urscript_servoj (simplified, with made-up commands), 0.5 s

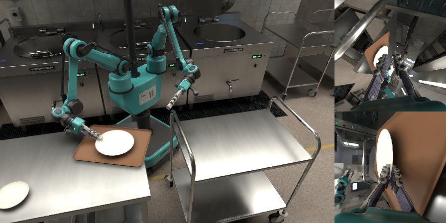R joints 83 52 161 65 106 -7, 300 -573 773, 83 37 -41, -38 -17 -91, 3. L joints -21 34 138 64 67 41, 529 -241 921, 6 -91 -40, 53 -31 79, 17. Torso joints 27. Camera 1221 -1054 1699, -52 60 -61, 75 66 0
right: servoj([1.4570, 0.9155, 2.8030, 1.1275, 1.8415, -0.1295])
right: rq_move(249)
left: servoj([-0.3646, 0.5861, 2.4080, 1.1241, 1.1728, 0.7072])
left: rq_move(217)
set_torso([0.027])

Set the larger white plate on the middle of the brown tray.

right: servoj([1.4550, 0.9090, 2.7998, 1.1188, 1.8381, -0.1322])
right: rq_move(207)
